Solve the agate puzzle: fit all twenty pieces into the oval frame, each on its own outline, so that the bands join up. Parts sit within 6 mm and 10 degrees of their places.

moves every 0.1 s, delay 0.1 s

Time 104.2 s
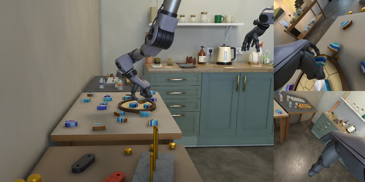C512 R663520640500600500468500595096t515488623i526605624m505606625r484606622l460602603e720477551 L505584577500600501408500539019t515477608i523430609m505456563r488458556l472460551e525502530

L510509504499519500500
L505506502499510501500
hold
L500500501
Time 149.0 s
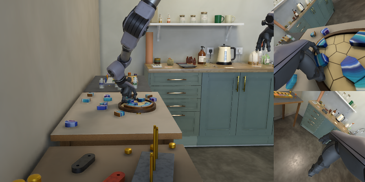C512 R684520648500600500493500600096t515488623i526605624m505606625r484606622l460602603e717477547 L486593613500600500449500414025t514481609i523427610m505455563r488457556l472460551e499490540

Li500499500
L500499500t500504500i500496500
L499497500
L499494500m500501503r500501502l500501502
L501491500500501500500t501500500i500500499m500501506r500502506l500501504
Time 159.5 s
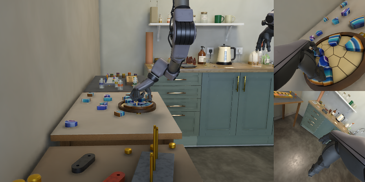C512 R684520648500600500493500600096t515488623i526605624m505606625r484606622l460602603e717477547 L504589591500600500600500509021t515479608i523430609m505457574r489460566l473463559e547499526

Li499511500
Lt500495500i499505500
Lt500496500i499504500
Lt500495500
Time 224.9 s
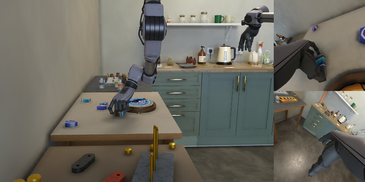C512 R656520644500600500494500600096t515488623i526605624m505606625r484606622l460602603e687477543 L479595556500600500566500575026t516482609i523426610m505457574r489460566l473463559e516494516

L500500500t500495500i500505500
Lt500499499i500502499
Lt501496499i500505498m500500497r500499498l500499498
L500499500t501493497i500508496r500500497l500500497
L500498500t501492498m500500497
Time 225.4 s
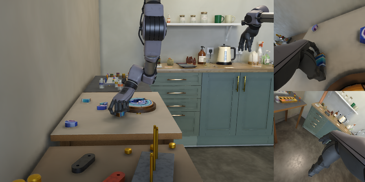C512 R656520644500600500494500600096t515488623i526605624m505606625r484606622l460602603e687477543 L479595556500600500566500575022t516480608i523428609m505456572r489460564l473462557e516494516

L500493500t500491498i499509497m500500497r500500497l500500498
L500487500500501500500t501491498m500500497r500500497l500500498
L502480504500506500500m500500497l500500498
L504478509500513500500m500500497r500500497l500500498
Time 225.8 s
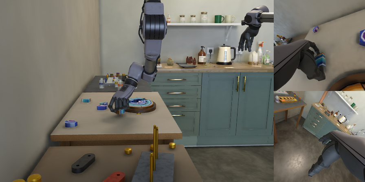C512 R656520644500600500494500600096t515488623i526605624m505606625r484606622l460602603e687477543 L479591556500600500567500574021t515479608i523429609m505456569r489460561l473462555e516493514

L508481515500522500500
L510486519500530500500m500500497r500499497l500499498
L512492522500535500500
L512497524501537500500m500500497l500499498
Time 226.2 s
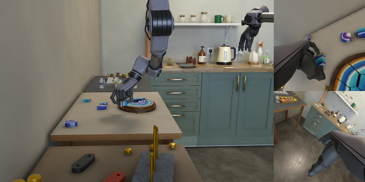C512 R656520644500600500494500600096t515488623i526605624m505606625r484606622l460602603e687477543 L482583563500600500590500544021t515479608i523429609m505456566r488459558l473462553e522490510

L513500523501537500500m500499498r500499499
L513500524501538500500
L513501524501538500500m500499499r500499499l500499499
L513501524501538500500
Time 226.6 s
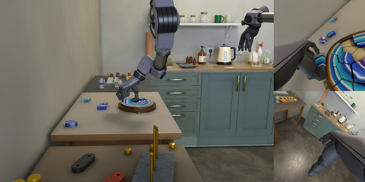C512 R656520644500600500494500600096t515488623i526605624m505606625r484606622l460602603e687477543 L488583574500600500599500490022t515479608i523429609m505456563r488458556l473461551e527487507

L513500524501538500500
L513500524500539499500
L512500524500538499500
L512500524501537499500
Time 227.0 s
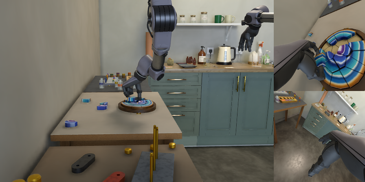C512 R656520644500600500494500600096t515488623i526605624m505606625r484606622l460602603e687477543 L493583584500600499578499437022t515479608i523429609m505455563r488458556l472460551e524486505

L511500521501533499500
L509500518501528499500
L508500517500526500500
L508499517500526500500
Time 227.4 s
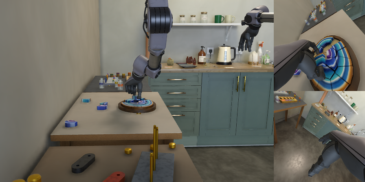C512 R656520644500600500494500600096t515488623i526605624m505606625r484606622l460602603e687477543 L497583593500600500540499408022t515479608i523429609m505455563r488458556l472460551e521488506

L509500517500526500500
L509500517500527500500
L510500520500532500500
L512499523500536500500
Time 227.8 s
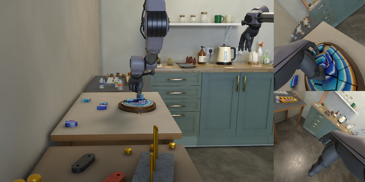C512 R656520644500600500494500600096t515488623i526605624m505606625r484606622l460602603e687477543 L501583601500600500501500400022t515479608i523429609m505455563r488458556l472460551e518491510

L513499524500538499500
L513499523499538499500
L511500522499536499500
L509501519500530499500
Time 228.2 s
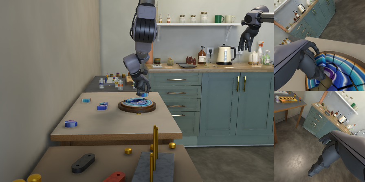C512 R656520644500600500494500600096t515488623i526605624m505606625r484606622l460602603e687477543 L507583611499600500447500415022t515479608i523429609m505455563r488458556l472460551e508496520

L506503513500522500500
L503506507499513500500
L502509503499506500500
L500510501
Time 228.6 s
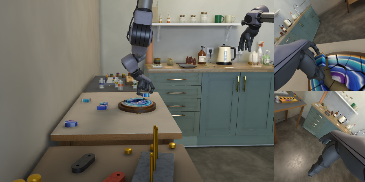C512 R656520644500600500494500600096t515488623i526605624m505606625r484606622l460602603e687477543 L509585616500600500425500434022t515479608i523429609m505455563r488458556l472460551e504501532

hold
L500501500
L500500500
hold
hold
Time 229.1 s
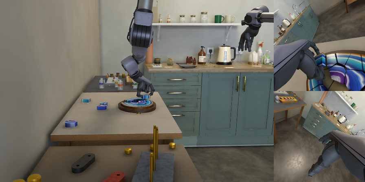C512 R656520644500600500494500600096t515488623i526605624m505606625r484606622l460602603e687477543 L509587616500600500425499434022t515479608i523429609m505455563r488458556l472460551e504501533

L499501499500501500500
L499503499
L500505500
L500505500
L500505500
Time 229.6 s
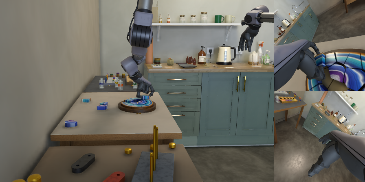C512 R656520644500600500494500600096t515488623i526605624m505606625r484606622l460602603e687477543 L509588616500600500425499434022t515479608i523429609m505455563r488458556l472460551e504501533

L500505500
L500505500
L500505500
L500505500
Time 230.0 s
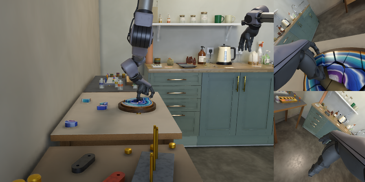C512 R656520644500600500494500600096t515488623i526605624m505606625r484606622l460602603e687477543 L509591616500600500425500434022t515479608i523429609m505455563r488458556l472460551e504502535

L500505500
hold
hold
hold
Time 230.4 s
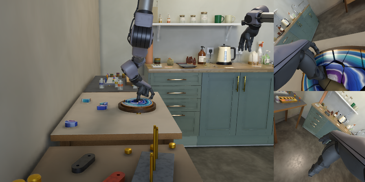C512 R656520644500600500494500600096t515488623i526605624m505606625r484606622l460602603e687477543 L509593616500600500425500434022t515479608i523429609m505455563r488458556l472460551e504502536

L500500500t502493498i499508497r500499500
L500501500t501497499i500504499
Lt499500500i500500501r500501500
Lt499500500i500499500r500501500
Lt500501500
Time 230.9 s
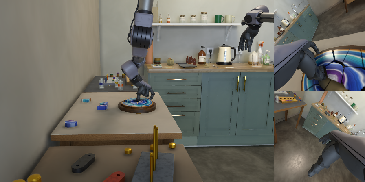C512 R656520644500600500494500600096t515488623i526605624m505606625r484606622l460602603e687477543 L509593616500600500425500434023t515480608i523429609m505455563r488457556l472460551e504502536

Li500498500
L501500500t500502500i500497500
L501498500t500504500i500495501
L500495500i500495501
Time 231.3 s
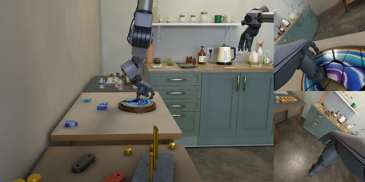C512 R656520644500600500494500600096t515488623i526605624m505606625r484606622l460602603e687477543 L509593616500600500425500434025t515482609i523427609m505455563r488458556l472460551e504502536

L498491500t501497500i500501501m500501512r500502510l501502509
L490487501500497500500i500502500m500501511
L481486502500493500500t501493499i500505499m500501508r500501507l500501506
L467487504500489500500t500498500i500502500m500500503r500500503l500500502
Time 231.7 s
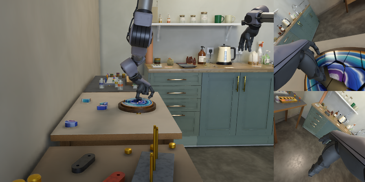C512 R656520644500600500494500600096t515488623i526605624m505606625r484606622l460602603e687477543 L507589616500600500426499433026t515481609i523425610m505457571r489460563l473462557e503501534

L456491505500486500500i500502500
L450495506500484500500t500497499i500504499m500500499r500500499l500500499
L448498506500482500500t500501500i500501500m500500501r500500501l500500501
L447500505500482500500t500498499i500503499m500500499r500500499l500500499
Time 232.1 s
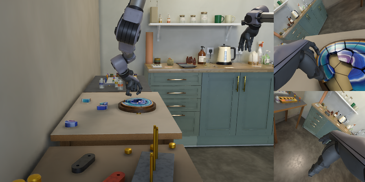C512 R656520644500600500494500600096t515488623i526605624m505606625r484606622l460602603e687477543 L487585618500600499444499417020t516478608i523429609m505457573r489460565l473462559e485496532

L446500505500482500500t500502501i500499501m500500501r500500501l500500501
L447500506501482500500t500501500
L448500506501482501500
L446500506500482501500i500499500
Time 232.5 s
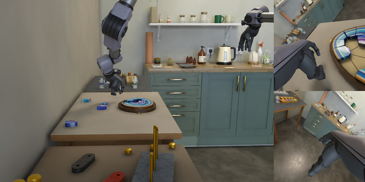C512 R656520644500600500494500600096t515488623i526605624m505606625r484606622l460602603e687477543 L466585620501600499465500406020t516478608i523429610m505457574r489460566l473462559e475492534

L447500506500483501500
L447501506500482501500
L449502506500482501500
L451502506500483500500
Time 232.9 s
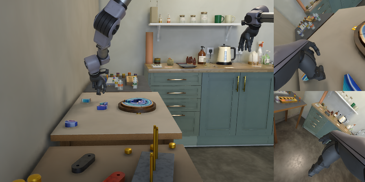C512 R656520644500600500494500600096t515488623i526605624m505606625r484606622l460602603e687477543 L443585622501600500492500400021t516479608i523428610m505457574r489460566l473462559e467488539

L456503505500485500500
L467504503500489501500
L479505502500493501500
L490504501
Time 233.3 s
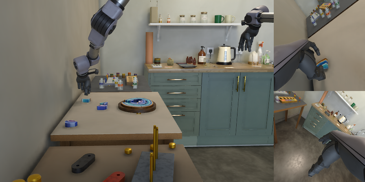C512 R656520644500600500494500600096t515488623i526605624m505606625r484606622l460602603e687477543 L424586624501600500514500401021t516479608i523428610m505457574r489460566l473462559e463488548

hold
hold
hold
L501505499
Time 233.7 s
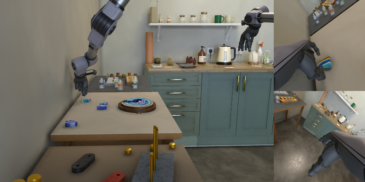C512 R656520644500600500494500600096t515488623i526605624m505606625r484606622l460602603e687477543 L421587624500600500516500401021t516479608i523428610m505457574r489460566l473462559e463488550

L501511499
L502514500
L501515500
L500512500
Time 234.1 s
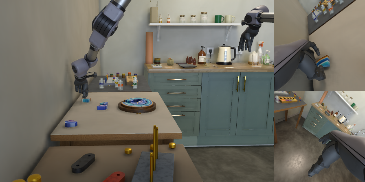C512 R656520644500600500494500600096t515488623i526605624m505606625r484606622l460602603e687477543 L422591624500600500516500401021t516479608i523428610m505457574r489460566l473462559e465490556

L500508501t500498500i500502500
L500505500t500495500i500505500
hold
Li500505500
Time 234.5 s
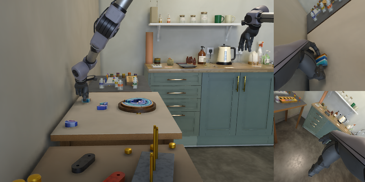C512 R656520644500600500494500600096t515488623i526605624m505606625r484606622l460602603e687477543 L422595624500600500516500401019t516477608i523430610m505457574r489460566l473462559e466491559

hold
Lt500501500i500502499
Lt501498499i500504498m500500497r500500497l500500498
Lt501495498i500506497
L499498500m500500497r500500497l500500497
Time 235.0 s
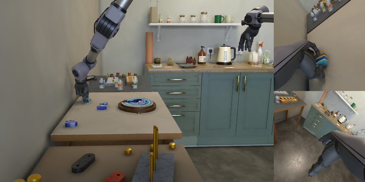C512 R656520644500600500494500600096t515488623i526605624m505606625r484606622l460602603e687477543 L422595624500600500516500401015t516476608i523434609m505457573r489460565l473462559e466491559

L499493500t500492498i499508497m500500497r500500497
L501487499m500500497r500500497l500500498
L507482497500496500500t501492498m500500497l500500498
L514479494500492500500m500500497r500500497l500500498
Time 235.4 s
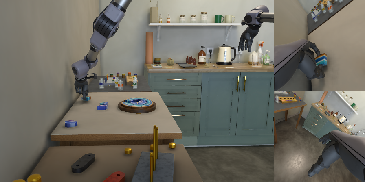C512 R656520644500600500494500600096t515488623i526605624m505606625r484606622l460602603e687477543 L422591624500600500517500401014t514475608i523435609m505457569r489460561l473462556e465490555

L522483491500488500500i499508497m500500497l500500498
L527487491500484500500m500500497r500499497l500499498
L531491490501482500500t502492497m500500497l500499498
L535496487501479500500
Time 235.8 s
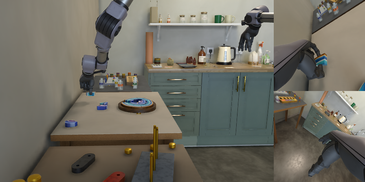C512 R656520644500600500494500600096t515488623i526605624m505606625r484606622l460602603e687477543 L432584620500600499536499407014t515475608i523435610m505457565r488459558l473462553e469490539

L539500485501476500500m500499498r500499499l500499498
L542500484501475500500
L541500485500475500500
L541500484500474500500r500499499l500499499
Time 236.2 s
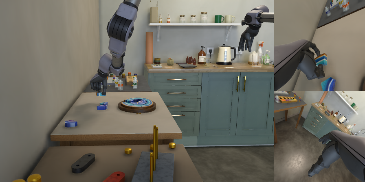C512 R656520644500600500494500600096t515488623i526605624m505606625r484606622l460602603e687477543 L449583614500600500566500425014t515475608i523435610m505456563r488458556l472461551e483494529

L541500485500475500500
L541501484500475500500
L540503485500476500500
L538505485500477500500
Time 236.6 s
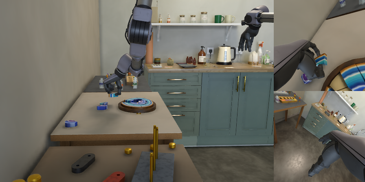C512 R656520644500600500494500600096t515488623i526605624m505606625r484606622l460602603e687477543 L467583607500600500590500455014t515475608i523435610m505456563r488457556l472460550e503498525

L532506488500480500500
L523508491500486499500
L515509494500491499500
hold
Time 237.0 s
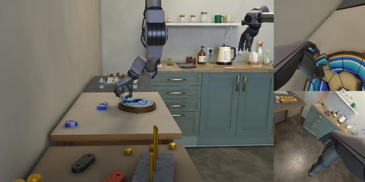C512 R656520644500600500494500600096t515488623i526605624m505606625r484606622l460602603e687477543 L480586602500600500598500480014t515475608i523435610m505456563r488457556l472460550e518500527

L501501500
hold
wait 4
L499500501
hold
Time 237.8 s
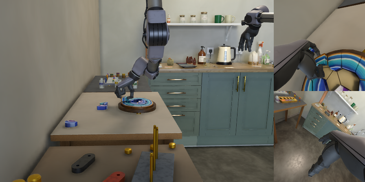C512 R656520644500600500494500600096t515488623i526605624m505606625r484606622l460602603e687477543 L481587602500600500598500482014t515475608i523435610m505456563r488457556l472460550e520500527

hold
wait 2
L500501500500499500500
L501503499500498500500
L501504500
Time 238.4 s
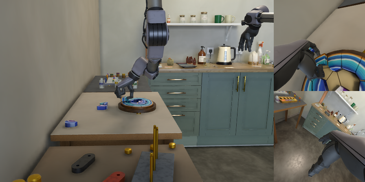C512 R656520644500600500494500600096t515488623i526605624m505606625r484606622l460602603e687477543 L480587602500600500598500483014t515475608i523435610m505456563r488457556l472460550e520500528

L500505500
L499505500
L500505499
L500506500
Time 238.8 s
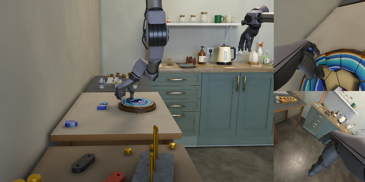C512 R656520644500600500494500600096t515488623i526605624m505606625r484606622l460602603e687477543 L480590602500600500599500484014t515475608i523435610m505456563r488457556l472460550e520501529

L500506500
L500505501
L500504500
hold
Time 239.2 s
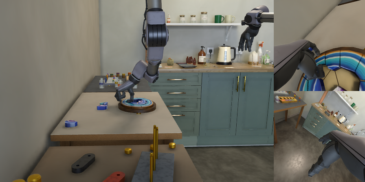C512 R656520644500600500494500600096t515488623i526605624m505606625r484606622l460602603e687477543 L480592602500600500599500484014t515475608i523435610m505456563r488457556l472460550e519501530

hold
L500501500i499507497
Lt501496499i500503499
L500501500t500501500i500500501
Li500499500
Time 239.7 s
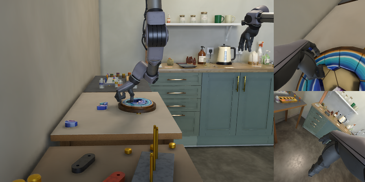C512 R656520644500600500494500600096t515488623i526605624m505606625r484606622l460602603e687477543 L480593602500600500599500484014t515475608i523435609m505456563r488457556l472460550e519501531

Lt500501500
Lt500501499i500498500
L500500500t500502500i500497501
L500498500t500505500i500494501
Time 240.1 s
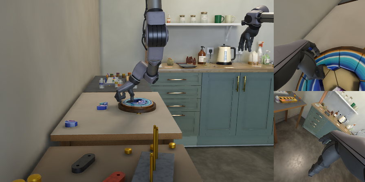C512 R656520644500600500494500600096t515488623i526605624m505606625r484606622l460602603e687477543 L480593602500600500599500484017t515477608i523434609m505456563r488457556l472460550e519501531

L500496500
L501494500500501500500t500501500i500496500m500501502r500501502l500501502
L505491500500506500500i500499500m500501506r500501505l500501504
L511489499500512500500t501497500i500502500m500501511r500502510l501502509
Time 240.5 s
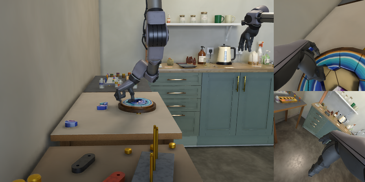C512 R656520644500600500494500600096t515488623i526605624m505606625r484606622l460602603e687477543 L481591602500600500598500482023t515481609i523428610m505456564r488458557l472460551e520501530

L519490499500521500500t500494500i499506500
L525493499500528500500t500491500i499509500
L528497499500532500500t500489500i499511500
L531500498500534500500i499506500
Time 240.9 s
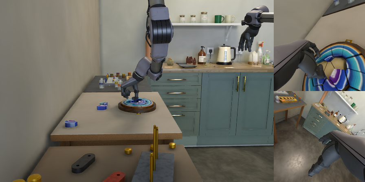C512 R656520644500600500494500600096t515488623i526605624m505606625r484606622l460602603e687477543 L491587602500600499583500444010t515472609i522437610m505457574r489460566l473462560e524496520

L528501499501531500500i499505500
L526502499501528499500t500496500
L519504499500521499500t500506499i500504498
L512504499500514500500t501501498i500506497m500500498r500500498l500500498
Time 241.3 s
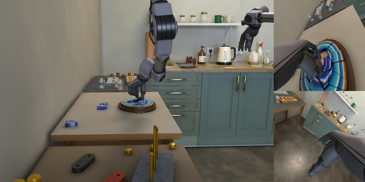C512 R656520644500600500494500600096t515488623i526605624m505606625r484606622l460602603e687477543 L502588602500600500554500416002t515467609i522442610m505457574r489460566l473462560e527494516

L506503500501507500500t500500499i500500499m500499500r500501500l500501500
Lt500497500i500498501r500500501
L500500500500500499500t499500501i500498502m500500501r500500501l500500501
Lt500498499i500502499m500500499l500499499
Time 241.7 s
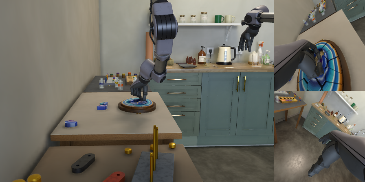C512 R656520644500600500494500600096t515488623i526605624m505606625r484606622l460602603e687477543 L504589602500600500549500413003t516467608i522443609m505456574r489460566l473463559e527493516

Lt500499500i500500501m500501500l500499500
Lt500497500i500499500
L499502500m500500501
L500504500t500499501
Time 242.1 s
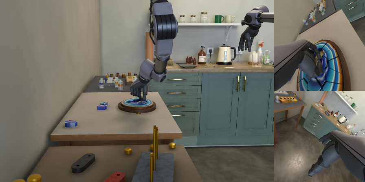C512 R656520644500600500494500600096t515488623i526605624m505606625r484606622l460602603e687477543 L504589602500600500549500413001t515465608i522443610m505457574r489460566l473462559e527493516

L500504500
L500505500
L500505500
L500500500
